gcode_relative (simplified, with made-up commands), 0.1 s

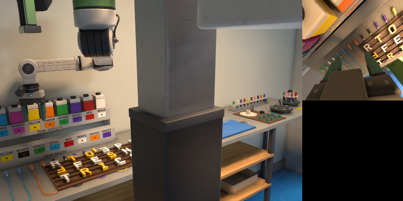R 690 166 1074, 0 0 -100, -51 -86 0, 66. Base. Camera -542 381 1406, 80 -55 -23, -57 -82 -2

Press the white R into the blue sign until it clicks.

G91 G1 X-3.8 Y-2.0 Z-23.7 A0.0 B0.0 C-7.3 S64.0
